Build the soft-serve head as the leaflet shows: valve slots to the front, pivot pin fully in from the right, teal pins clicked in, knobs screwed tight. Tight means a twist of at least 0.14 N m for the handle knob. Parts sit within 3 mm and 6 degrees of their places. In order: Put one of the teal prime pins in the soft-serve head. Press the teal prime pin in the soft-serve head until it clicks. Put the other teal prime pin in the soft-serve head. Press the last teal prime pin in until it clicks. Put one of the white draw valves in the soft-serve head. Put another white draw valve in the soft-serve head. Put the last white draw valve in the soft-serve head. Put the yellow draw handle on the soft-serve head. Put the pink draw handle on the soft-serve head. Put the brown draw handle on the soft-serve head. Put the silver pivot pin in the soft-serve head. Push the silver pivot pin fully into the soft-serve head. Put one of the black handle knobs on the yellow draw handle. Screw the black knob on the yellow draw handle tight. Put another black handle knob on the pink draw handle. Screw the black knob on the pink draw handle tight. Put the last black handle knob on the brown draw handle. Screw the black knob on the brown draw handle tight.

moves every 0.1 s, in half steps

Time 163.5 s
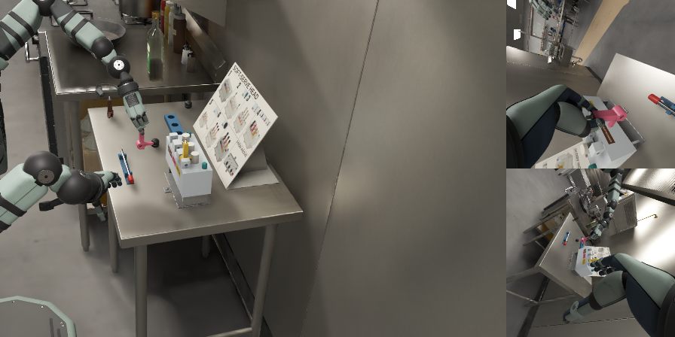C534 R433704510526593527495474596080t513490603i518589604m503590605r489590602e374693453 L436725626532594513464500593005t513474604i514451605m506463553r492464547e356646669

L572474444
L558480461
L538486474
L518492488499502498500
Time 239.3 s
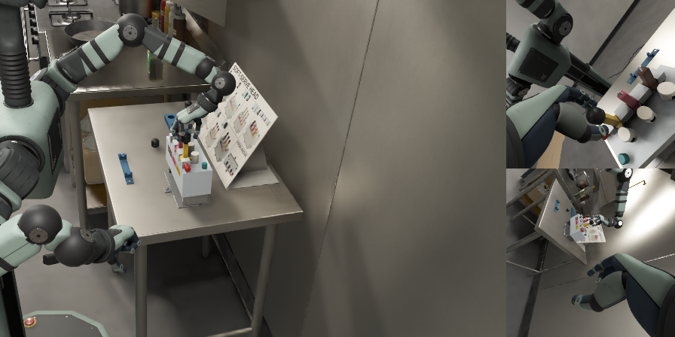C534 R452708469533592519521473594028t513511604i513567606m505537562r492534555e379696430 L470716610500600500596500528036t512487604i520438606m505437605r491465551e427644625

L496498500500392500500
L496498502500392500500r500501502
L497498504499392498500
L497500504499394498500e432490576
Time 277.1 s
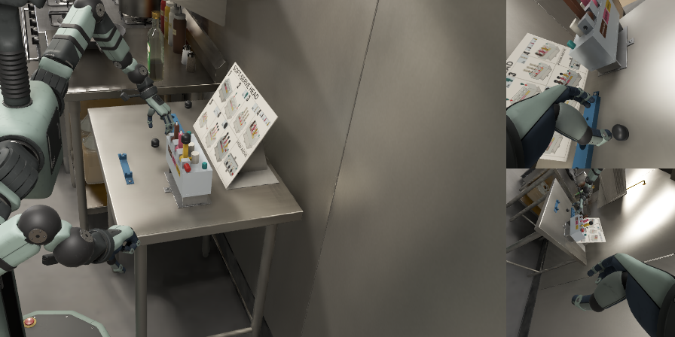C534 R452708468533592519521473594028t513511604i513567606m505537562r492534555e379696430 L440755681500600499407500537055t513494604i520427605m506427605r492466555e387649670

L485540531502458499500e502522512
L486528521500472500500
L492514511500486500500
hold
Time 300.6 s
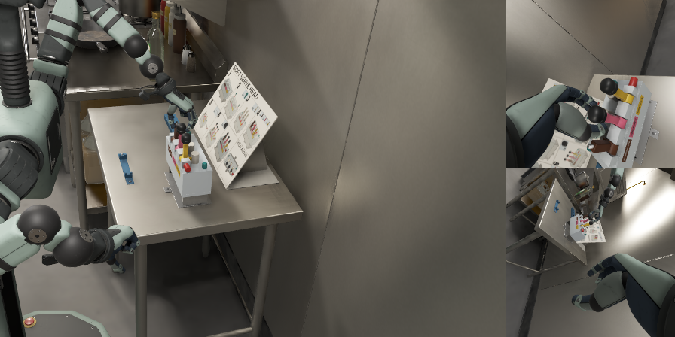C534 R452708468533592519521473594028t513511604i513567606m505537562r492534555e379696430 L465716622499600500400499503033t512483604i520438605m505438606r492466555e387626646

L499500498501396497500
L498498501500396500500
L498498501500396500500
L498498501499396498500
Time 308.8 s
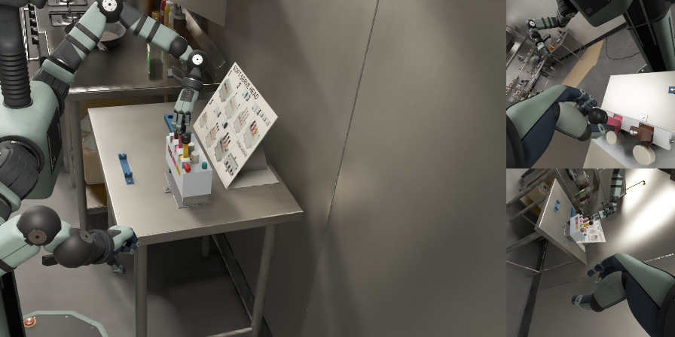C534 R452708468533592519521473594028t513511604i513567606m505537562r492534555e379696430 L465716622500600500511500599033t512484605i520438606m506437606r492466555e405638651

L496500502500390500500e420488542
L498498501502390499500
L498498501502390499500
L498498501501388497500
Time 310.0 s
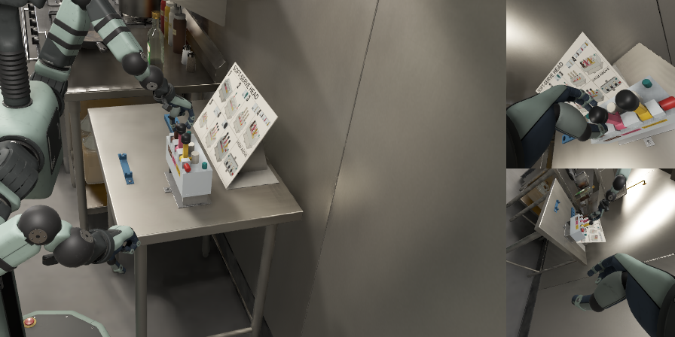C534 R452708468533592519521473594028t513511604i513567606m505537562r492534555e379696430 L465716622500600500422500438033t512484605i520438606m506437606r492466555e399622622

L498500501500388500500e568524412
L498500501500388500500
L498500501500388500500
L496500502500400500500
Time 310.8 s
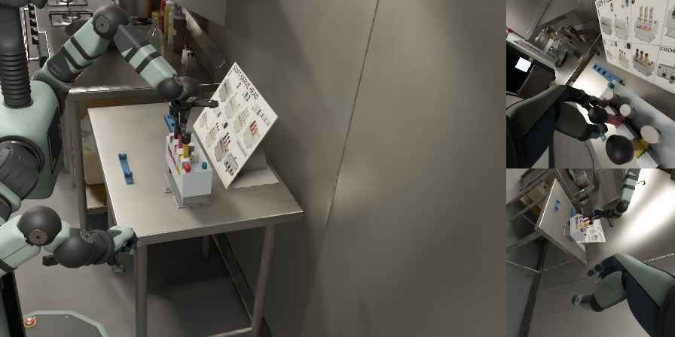C534 R452708468533592519521473594028t513511604i513567606m505537562r492534555e378696430 L465716622500600500531500405033t512484605i520438606m506437606r492466555e418632604

Lt500498500i500503500m500503500
L499502503500502500500t500495500i500506500m500506500
Lt500495500m500506500
Lt501495499i499503499m500504499
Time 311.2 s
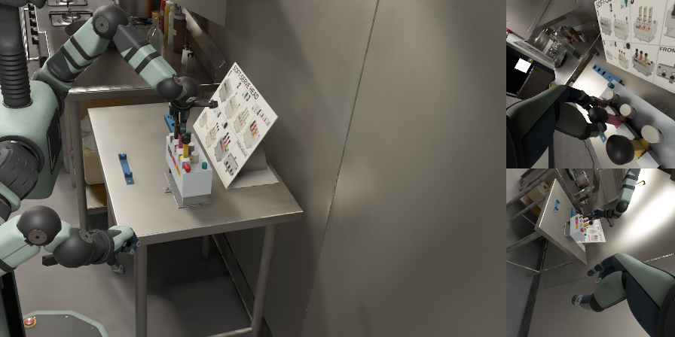C534 R452708468533592519521473594028t513511604i513567606m505537562r492534555e378696430 L465716622500600500530500405026t512480605i520442606m506442606r492466555e418632604

Lt502482495i498509497m499508496r500500498
L496500502499502498500t503472489i498514495m499513494
Li498514496r500500497
L498498501500504500500t503472489i498515495m500512495
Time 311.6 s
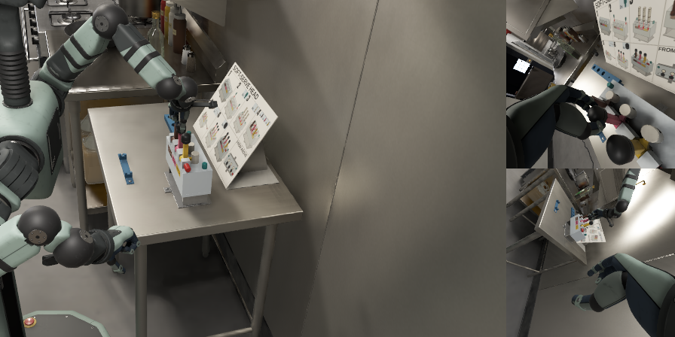C534 R452708468533592519521473594028t513511604i513567606m505537562r492534555e378696430 L465716622500600499529499404021t513477604i520442605m505444604r492466553e417632604

L498498501500516500500t502481494i499511497m500508497r500500498
L497498504500554500500t501484495i499510497m500507497r500500498e465474508
L496498505500590500500t501487496i499508498m500505498r500500498
L495498503500608500500t500489497i499507499m500504499r500500498
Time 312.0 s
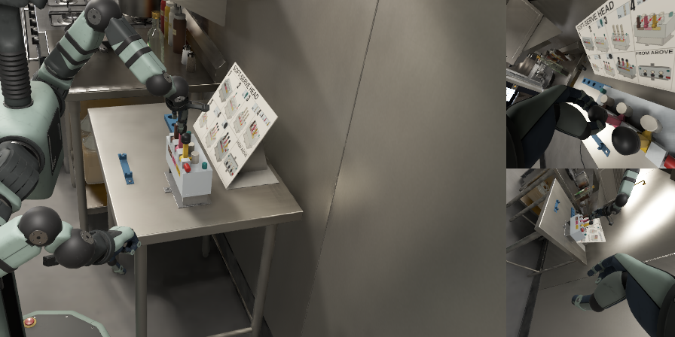C534 R452708468533592519521473594028t513511604i513567606m505537562r492534555e379696430 L465716622500600500493500400022t513478604i520442605m505444604r492466551e411627607

L496498502500610500500t500491498m500503499r500500498
L497500504500610500500r500500498
L499500503498610501500t500489497m500504499r500499498e443490609
L498498501497608499500t500487497m500505499
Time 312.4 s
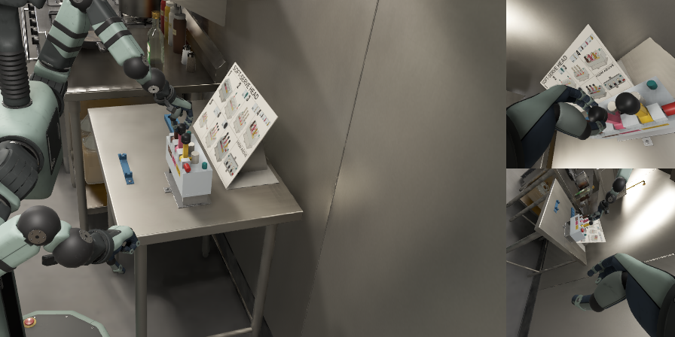C534 R452708468533592519521473594028t513511604i513567606m505537562r492534555e379696430 L465716622499600500422499437023t513478604i520442605m505444605r492466548e398621624

L498500501499608498500i499508498
L496500502500606500500t500485496i499510497m500506498r500499499
L496500502500606500500t499490498i499507498m500504499
L498500501500608500500
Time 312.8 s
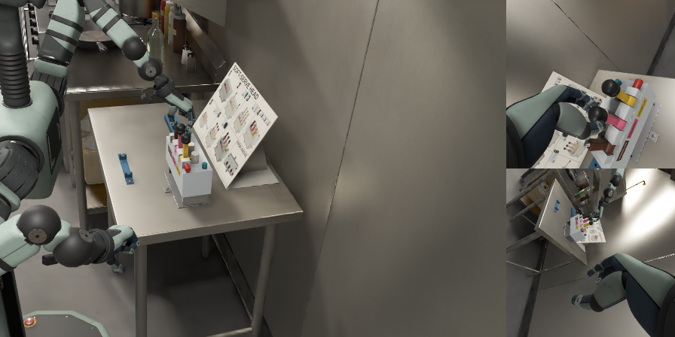C534 R452708468533592519521473594028t513511604i513567606m505537562r492534555e379696430 L465716622500600499400500510022t512478604i520443605m505444605r492464547e387629651

L498498501500612500500t500492498i499506499m500503499
L498500501500612500500i500505499
L498500501500612500500t500491498i500506499
L498498501500612500500t500490497
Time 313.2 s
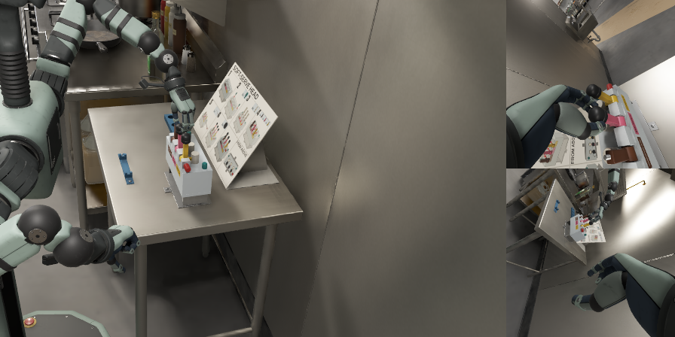C534 R452708468533592519521473594028t513511604i513567606m505537562r492534555e379696430 L465716622500600500439500579023t512479604i520443605m505444605r492464547e389638660

L498498501500612500500t500488497i499507498m500504499
L497498499500612500500t500489497
L496498500500612500500
L496500500500612500500t500490498i499506499
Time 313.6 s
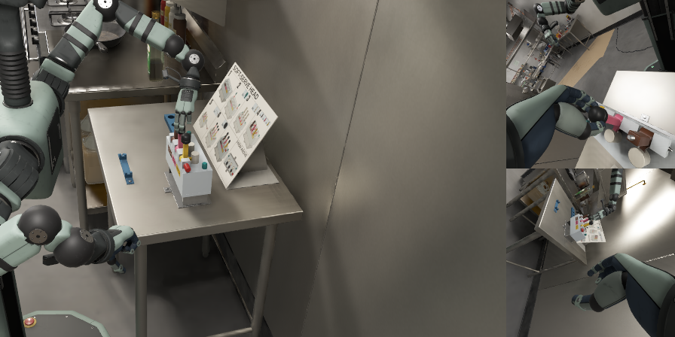C534 R452708468533592519521473594028t513511604i513567606m505537562r492534555e379696430 L465716622500600500517500599022t512478604i520443605m505444605r492464547e405639652

L496500500500610500500t500491498m500503499
L496498500500610500500
L496498500500610500500t500492498
L496500500501610502500m500502499
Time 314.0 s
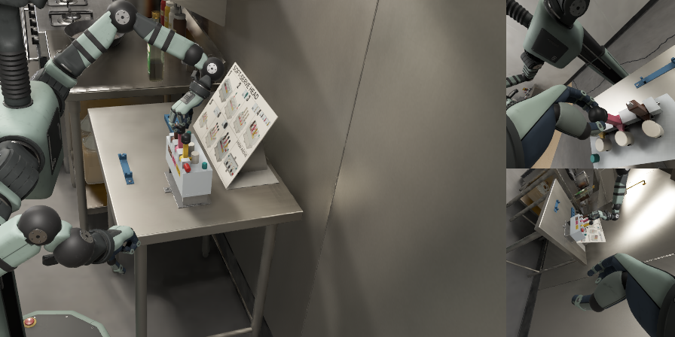C534 R452708468533592519521473594028t513511604i513567606m505537562r492534555e379696430 L465716622501600500583500555023t512479604i520443606m505444605r492464547e420640634

L496500502501610502500t500493499i499505499
L498498501500608500500r500500501
L498500501500604500500e517510370
L496498502500572500500m500502500
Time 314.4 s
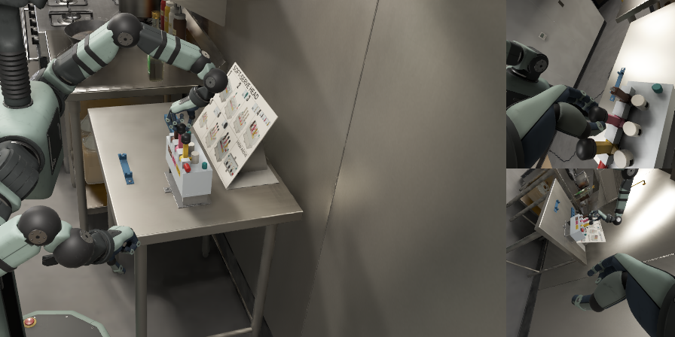C534 R452708468533592519521473594028t513511604i513567606m505537562r492534555e378696430 L465716622500600500598500479023t512479605i520443606m505444605r492464547e426640607

hold
Lt500494499i500504499m500501500r500500501
Lt500495499r500501501
L496500502500500500500r500501502
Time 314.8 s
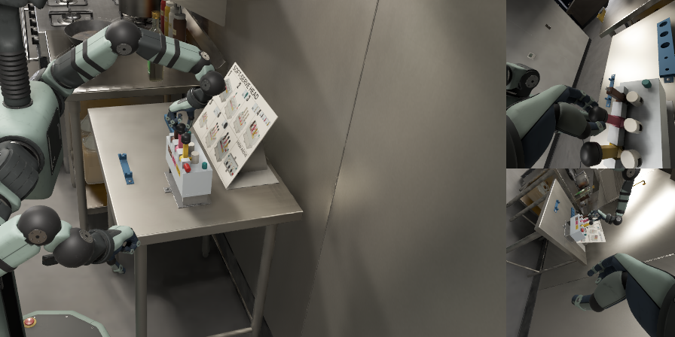C534 R452708468533592519521473594028t513511604i513567606m505537562r492534555e379696430 L465716622500600500594500467023t512479605i520442606m505443606r492464548e426641602

Lt500496499i499503499
L497498499t500497500i500502500m500501500
Lt500499500i500501500m500501500r500499499
L497498504t500501500i500499500m500499500
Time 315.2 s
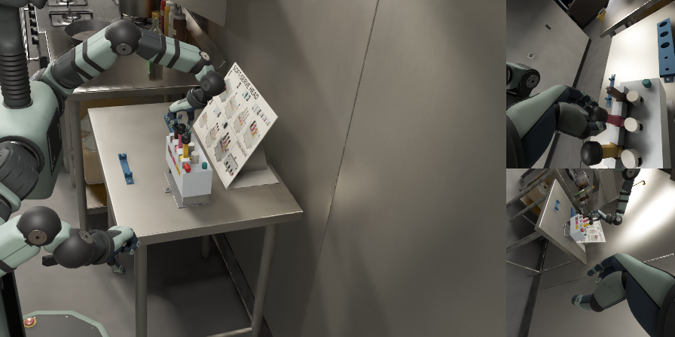C534 R452708468533592519521473594028t513511604i513567606m505537562r492534555e379696430 L465716622500600500594500466024t512480605i520442606m505443606r492465550e426641602

Le505504513
L496498502500498500500t500501500i500499500m500498500
L496498502500496500500t500501500i500499500m500498500e506504519
L496500502500478500500t500504500i500496500m500496500e506504549
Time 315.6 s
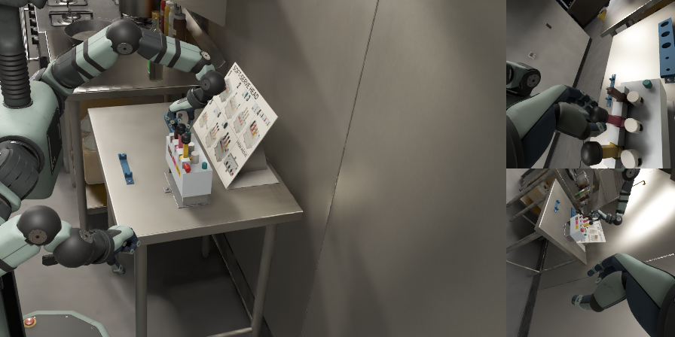C534 R452708468533592519521473594028t513511604i513567606m505537562r492534555e379696430 L465716622500600500595500468027t512481605i520441606m505441606r492464549e426641604

L497502504500438500500m500496500r500501503
L497500504499406498500t501502500r500501504
L496498505497392499500r500501504
L495498503500390500500r500501504
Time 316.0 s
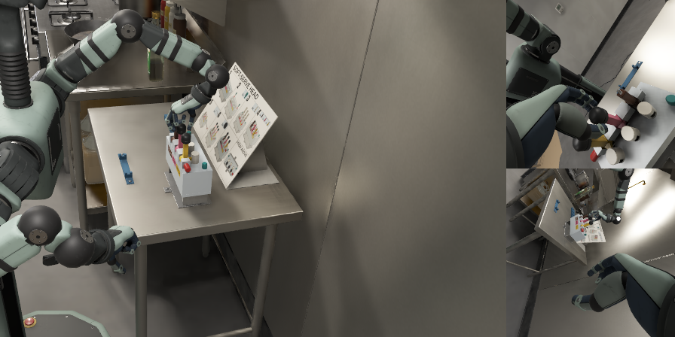C534 R452708468533592519521473594028t513511604i513567606m505537562r492534555e379696430 L465716622500600500596500527034t512484605i520437606m505438606r492465552e424641627

L496498500500390500500
L497498499500390500500r500501502
L498498501499390498500
L496498502499390498500r500500501
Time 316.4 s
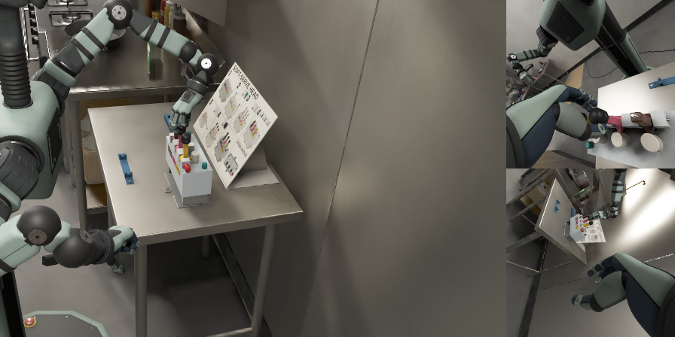C534 R452708468533592519521473594028t513511604i513567606m505537562r492534555e379696430 L465716622500600500555500584034t513484605i520437606m505438606r492466555e413639644

L496500502500390500500e421484559
L496500502500390500500
L497498504500390500500
L499498503502388499500
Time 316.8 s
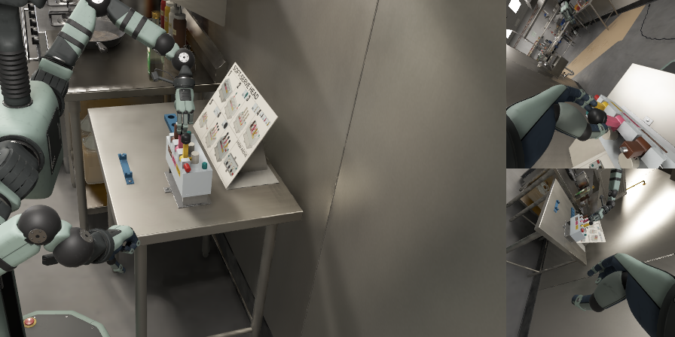C534 R452708468533592519521473594028t513511604i513567606m505537562r492534555e379696430 L464716622499600500467500594034t513484605i520437606m505438606r492466556e395636655

L498498501502388499500
L498500501501390497500
L498500501501390497500
L501498502500390500500
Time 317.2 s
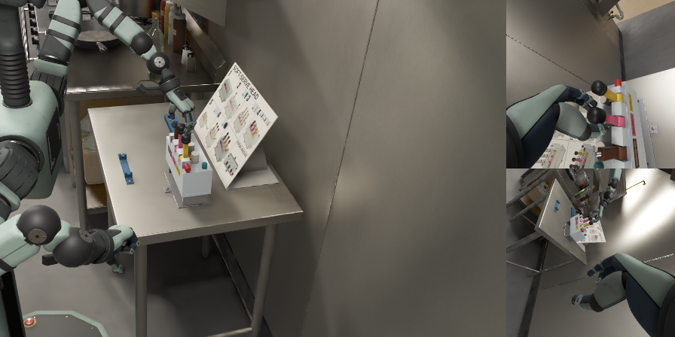C534 R452708468533592519521473594028t513511604i513567606m505537562r492534555e379696430 L464716622500600500413500549034t513484605i520437606m505438606r492466556e386629650

L501498502500388500500e520452404
L500498500501388497500e539466405
L499498498501388497500
L498500501499390498500e556486378
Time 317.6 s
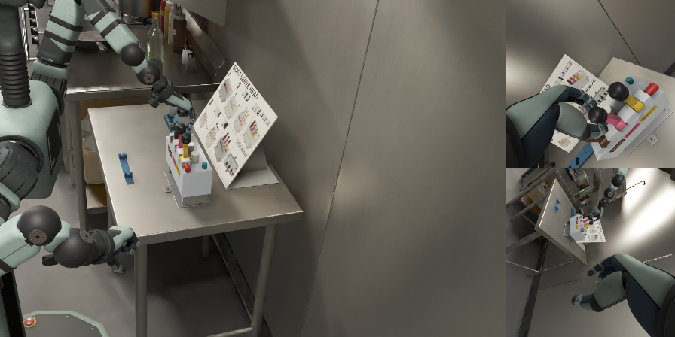C534 R452708468533592519521473594028t513511604i513567606m505537562r492534555e379696430 L465716622500600500408500461034t513484605i520437606m505438606r492466556e392621630

L498500501500388500500
L498498501500388500500
L498500501501388497500
L499500503501388497500
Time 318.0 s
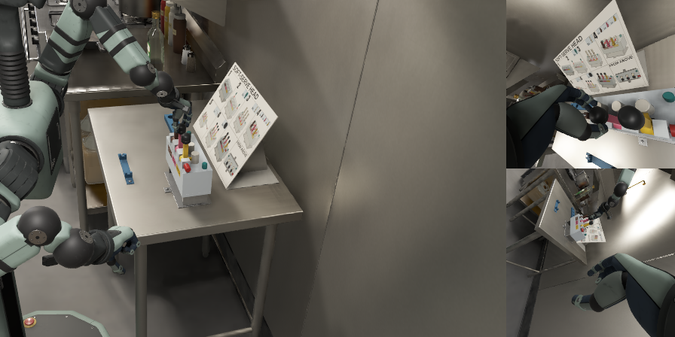C534 R452708468533592519521473594028t513511604i513567606m505537562r492534555e379696430 L465716622500600500466500406034t513484605i520437606m505437606r492466556e405623608

L499500503500390500500
L496500502500406500500
L496500500500448500500
hold
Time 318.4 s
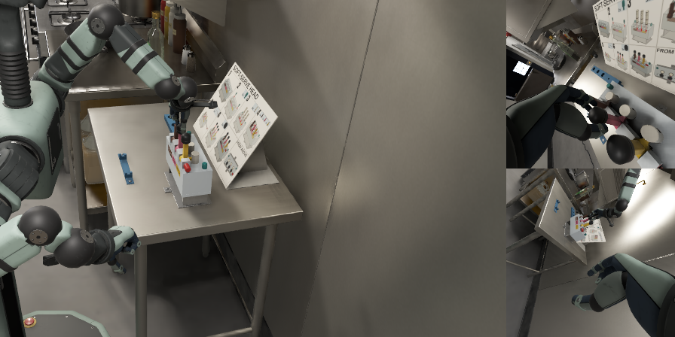C534 R452708468533592519521473594028t513511604i513567606m505537562r492534555e379696430 L465716622500600500529500404034t513484605i520437606m505438606r492466556e416631600

hold
hold
hold
hold
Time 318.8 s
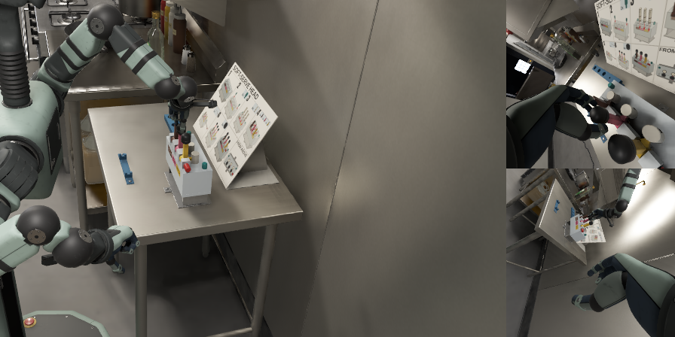C534 R452708468533592519521473594028t513511604i513567606m505537562r492534555e378696430 L464716622500600500529500404034t513484605i520437606m505437606r492466556e416631600

L502502504
L500504504
hold
L497500504
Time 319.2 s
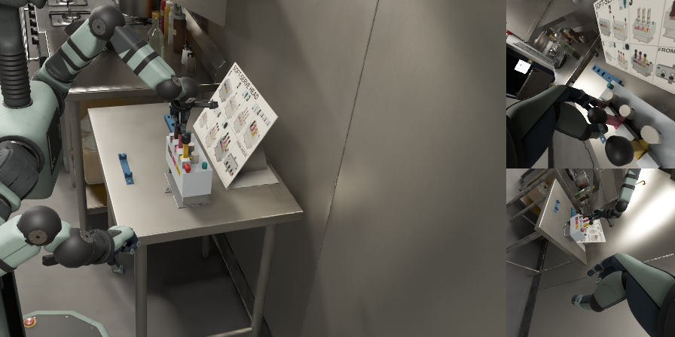C534 R452708468533592519521473594028t513511604i513567606m505537562r492534555e379696430 L465716622500600500529500404034t513484605i520437606m505437606r492466556e416632600

hold
hold
Lt500495500i500505500m500505500
L496502502t500494499i499504499m500503499
Lt501480495i499511498m500510497r500500498
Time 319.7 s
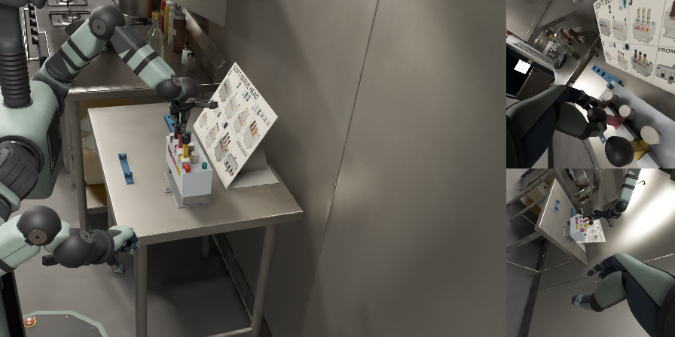C534 R452708468533592519521473594028t513511604i513567606m505537562r492534555e379696430 L465717622500600500529500404026t513480605i520441605m505441605r492466556e416632600

Lt500498500i500503500m500503500r499500500
Lt501492498i500504499m500505499
L498500501500502500500t502478492i498512496m500512495r500500499
L498500501500504500500t504465484i498518494m499517492r500500497
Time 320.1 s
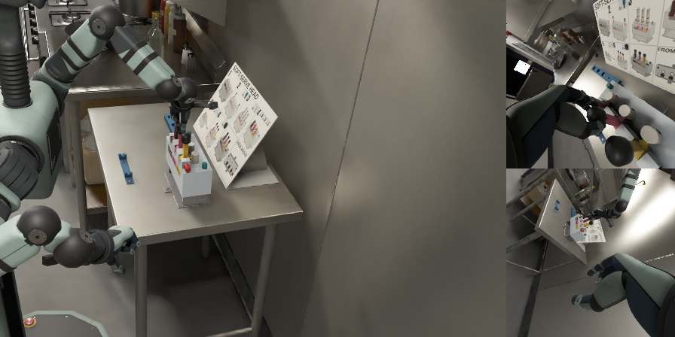C534 R452708468533592519521473594028t513511604i513567606m505537562r492534555e379696430 L465717622500600500528500404022t513478604i520443605m505443605r491466555e416632600

L496500502500512500500t503470487i498515495m499515493
L497500504499548498500t503472489m500514495
L497500504499588498500t502476490i498513496m501513495r500500498
L495500503498608501500t501480493i498510497m501510496r500500498e440458549
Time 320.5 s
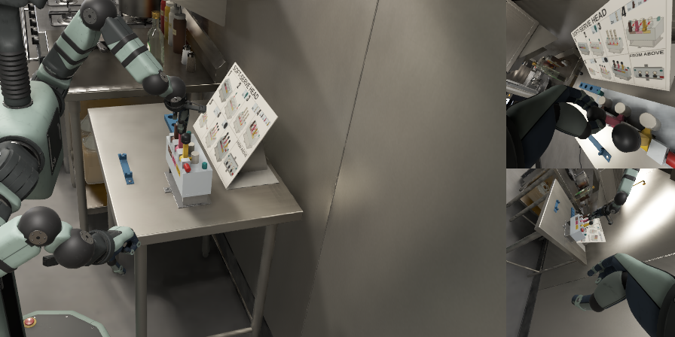C534 R452708468533592519521473594028t513511604i513567606m505537562r492534555e378696430 L465717622500600500484500401021t514477604i520443605m505443605r491466551e410627604

L496500505498610501500t500484495i499508498m500508497r500500498
L497500504500610500500t499487496i499507498m500507498r500499498
L499500503500610500500t499489497i499506499m500506498r500499498
L499500503500608500500t499489497i499505499m500505498r500499498
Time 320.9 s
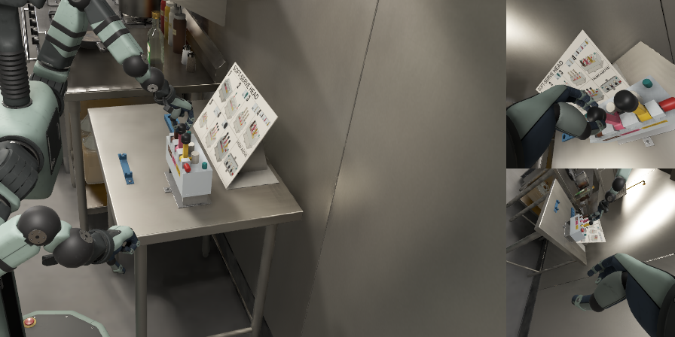C534 R452708468533592519521473594028t513511604i513567606m505537562r492534555e379696430 L465717622499600500423500436022t513478604i520443605m505443605r491465549e397621620

L499500503500606500500t499490497r500499498
L497500504500606500500t499487497i499506499m500506498
L497500504498606501500t500484495i499508498m500508497r500499499e460554631
L497500504498608501500t500480494i499510498m500509497
